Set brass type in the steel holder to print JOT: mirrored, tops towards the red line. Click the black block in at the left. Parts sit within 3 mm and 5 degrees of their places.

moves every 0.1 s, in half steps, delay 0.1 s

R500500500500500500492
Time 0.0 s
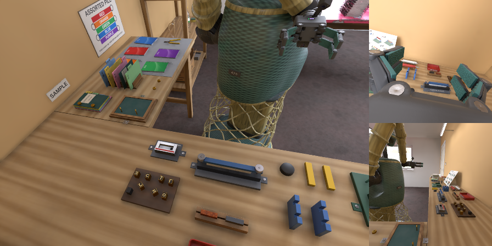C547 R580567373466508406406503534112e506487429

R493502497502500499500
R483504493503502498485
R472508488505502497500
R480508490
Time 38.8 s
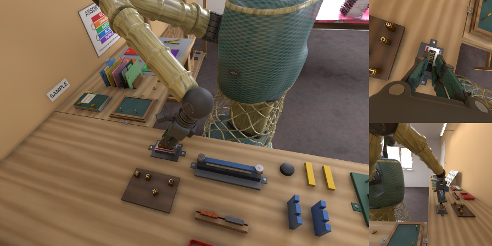C547 R476635353452587514526499597017e435533430

R500500500
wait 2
R500502500
R500504500
R500508500
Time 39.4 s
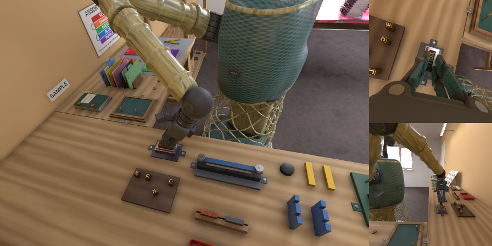C547 R476635353452587514526499597017e435533430

R501510502
R501510502
R502510499
R502508499e495510496
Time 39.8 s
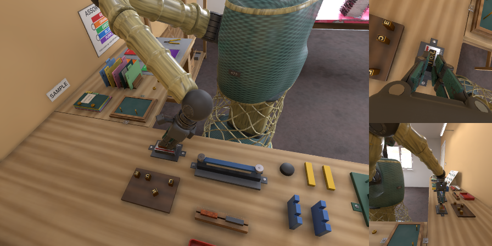C547 R476637353452587514526499597017e435534429

hold
hold
hold
hold
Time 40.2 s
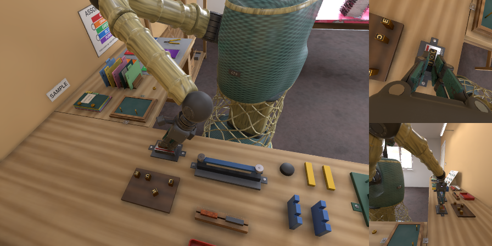C547 R476638353452587514526499597017e434535429

hold
R498504501
R497510502
R497514502
R494518502
R494522502
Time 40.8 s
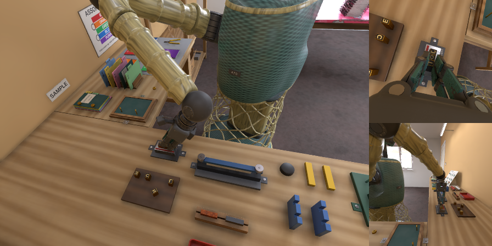C547 R476639353453587513526500597017e434535429

hold
hold
R497512500
R500504500
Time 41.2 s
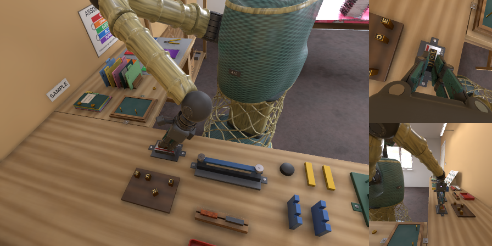C547 R476639353453587513526500597017e434535429

R500500500
R502498499
hold
hold
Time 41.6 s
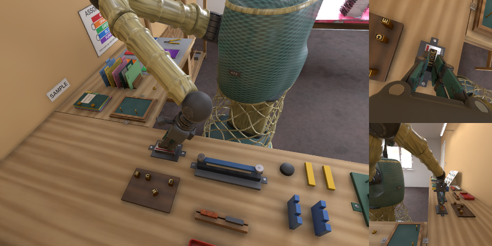C547 R476639353453587514526499597017e434535429

hold
R502498499500500500507
R502500499500500500511
hold
hold
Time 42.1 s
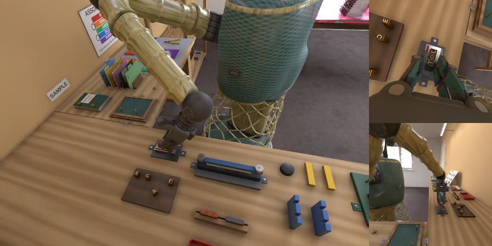C547 R476639353453587514526499597028e434535429

hold
R500498503
R501490502
R500478500500500500532
R503460498
R510444497
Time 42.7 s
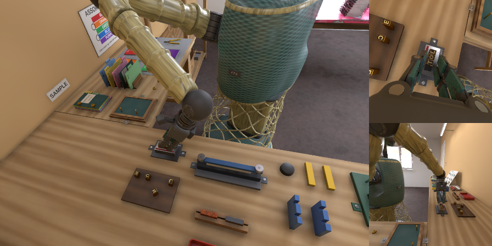C547 R476636353453587514526499597030e435533430

R530436491e518472502
R549440482498500501500e530476486
R554460479
R546478482
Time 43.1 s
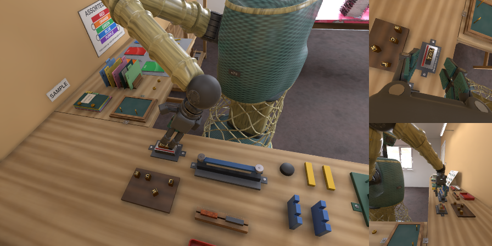C547 R482624351452587513526500597060e439528430

R531492488
R515498494
R506500498
R502500499
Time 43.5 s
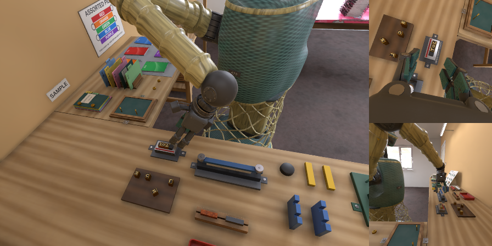C547 R489621348452587513526500597060e444526426

hold
hold
hold
hold
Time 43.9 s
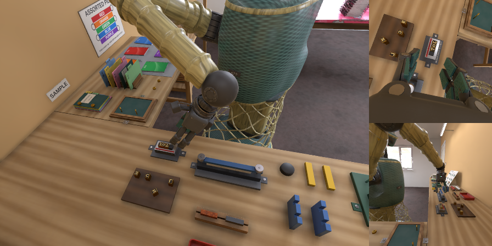C547 R489621348452587513526500597060e444526426

hold
hold
hold
hold
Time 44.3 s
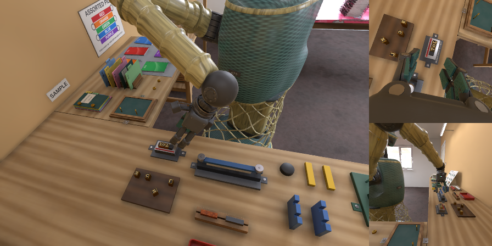C547 R489621348452587513526500597060e444526426

done
